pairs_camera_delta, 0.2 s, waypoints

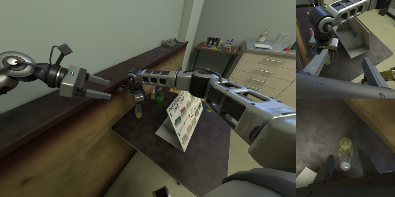R -63 49 605, 0 75 66, -34 -62 70, 50. L -154 -35 367, 80 20 56, 31 66 -68, 75. Base. Head -19 41. Camera 527, 0 -75 -66

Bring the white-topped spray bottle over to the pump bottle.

R: position x=+0 y=+0 z=+0 grip=-40 | L: position x=+0 y=+0 z=+0 | base forward=+0 left=+0 turn_left=+0.0
